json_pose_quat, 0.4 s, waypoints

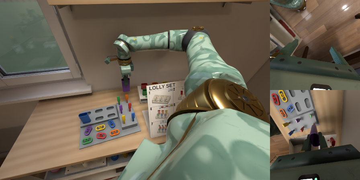R 438 -440 1022, 1 0 -100, 75 -67 1, 24. L 323 430 799, 0 0 -100, 0 100 0, 110. Base. Head -54 43. Camera 102 -67 1416, 43 -60 -68, -81 -58 0
{"right": {"position": [0.438, -0.440, 1.022], "rotation": [0.001, 0.912, 0.409, 0.006], "gripper": 0.024}, "left": {"position": [0.323, 0.430, 0.799], "rotation": [0.000, 0.000, -1.000, 0.000], "gripper": 0.110}, "base": [0.000, 0.000, 0.000], "head": [-0.946, 0.746]}

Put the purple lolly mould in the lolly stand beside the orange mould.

{"right": {"position": [0.341, -0.576, 1.013], "rotation": [-0.001, 0.929, 0.369, 0.003], "gripper": 0.000}, "head": [-0.945, 0.746]}
